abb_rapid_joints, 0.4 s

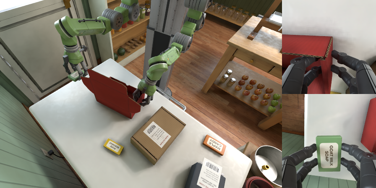R joints 3 3 80 30 47 -130 -46, 597 -230 1014, 16 -1 -99, 2 100 -1, 47, tips 19 -31 147, 18 32 146, -18 32 146, -18 -31 146. L joints -3 -29 83 53 45 -112 -50, 525 133 930, 26 -17 -95, 4 99 -16, 5, tips 18 11 143, 18 -11 144, -18 -10 143, -18 10 144. Torso joints 745. Base. Camera 938 323 1623, -53 -25 -81, -48 88 5
T_ROB_R: MoveAbsJ [3.4,2.6,80.5,29.7,46.6,-129.8,-45.7], vmax, fine, tool0;
T_ROB_R: g_MoveTo 47.0;
T_ROB_R: Set_thumb [18.5,-31.0,146.6];
T_ROB_R: Set_index [18.4,31.9,146.5];
T_ROB_R: Set_middle [-18.4,31.6,146.5];
T_ROB_R: Set_ring [-18.4,-31.3,146.4];
T_ROB_L: MoveAbsJ [-3.4,-28.6,82.7,53.2,45.1,-111.7,-50.1], vmax, fine, tool0;
T_ROB_L: g_MoveTo 5.3;
T_ROB_L: Set_thumb [18.3,10.6,143.5];
T_ROB_L: Set_index [18.4,-10.8,144.2];
T_ROB_L: Set_middle [-18.4,-10.4,143.3];
T_ROB_L: Set_ring [-18.4,10.3,143.6];
Set_torso [744.7];
Set_base [0.0,0.0,0.0];

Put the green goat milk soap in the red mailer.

T_ROB_R: MoveAbsJ [-7.7,-6.9,84.7,38.5,49.6,-135.0,-32.0], vmax, fine, tool0;
T_ROB_R: g_MoveTo 32.3;
T_ROB_R: Set_thumb [18.5,-20.1,144.1];
T_ROB_R: Set_index [18.4,16.3,142.8];
T_ROB_R: Set_middle [-18.4,16.7,143.0];
T_ROB_R: Set_ring [-18.4,-16.3,142.8];
T_ROB_L: MoveAbsJ [-3.4,-29.4,85.5,50.5,44.5,-110.5,-50.8], vmax, fine, tool0;
T_ROB_L: g_MoveTo 0.4;
T_ROB_L: Set_thumb [18.4,4.6,141.4];
T_ROB_L: Set_index [19.4,-3.6,141.3];
T_ROB_L: Set_middle [-17.4,2.7,137.3];
T_ROB_L: Set_ring [-18.4,-5.5,135.5];
Set_torso [741.6];
Set_base [-0.2,0.1,0.0];
